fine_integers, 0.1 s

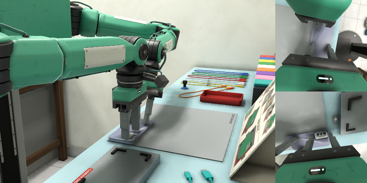R 499 -105 30, 0 0 -100, -1 -100 0, 54. L 480 -10 25, 0 -43 -90, -100 1 0, 40. Base. Camera 807 -786 337, -38 89 -26, 92 39 0
49948,-10514,3010,-31408,97,-38,5400,48013,-991,2472,19652,-19843,4441,4044,0,0,0

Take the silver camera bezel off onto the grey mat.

49948,-10567,2831,-31411,101,-51,5400,48060,-925,2017,19696,-19858,4375,4048,-2,-10,-5
